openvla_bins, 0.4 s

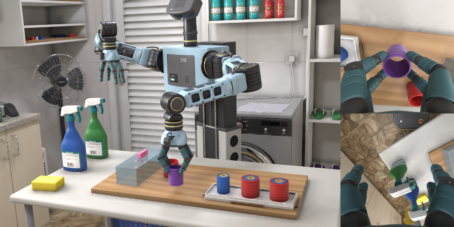R -259 -151 1934, 4 98 21, 61 14 -78, 112, tips 19 -66 131, 19 66 131, -19 66 131, -19 -66 131. L 17 181 1441, 4 98 20, -95 -2 30, 30, tips 19 23 131, 19 -24 131, -19 -24 131, -19 24 131. Base. Camera 1414, -4 -98 -21

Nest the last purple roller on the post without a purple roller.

128 128 128 128 128 128 255 128 128 128 128 128 128 128 128 128 128 128 128 183 98 107 127 133 130 35 128 128 128 128 128 128 128 128 128 128 128 128 128 128 128
